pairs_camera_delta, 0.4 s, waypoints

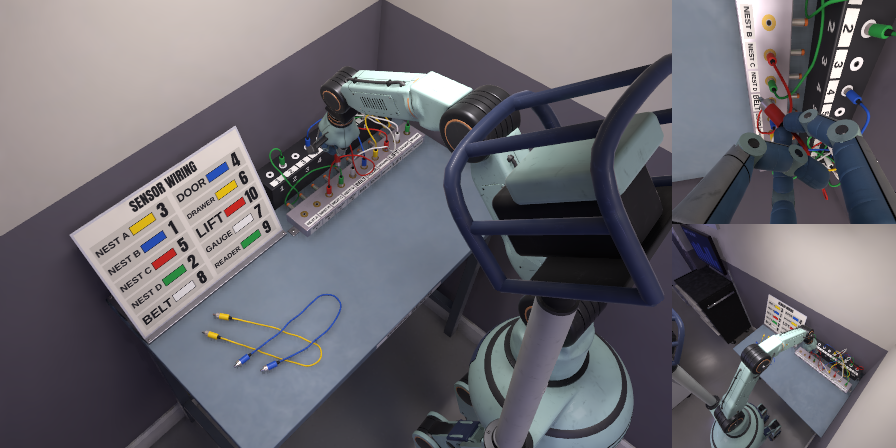R 1 -178 1450, -6 39 92, -29 -89 36, 15, tips 0 28 102, 7 4 144, -8 4 144. Base. Camera 1240, 0 -60 -80

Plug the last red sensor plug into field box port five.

position x=-29 y=-82 z=+44 rotation rx=+20.8 ry=-4.9 rz=+3.8 grip=-1 thumb thumb_x=+0 thumb_y=+0 thumb_z=+0 index index_x=-15 index_y=-3 index_z=-8 middle middle_x=+15 middle_y=-2 middle_z=-8
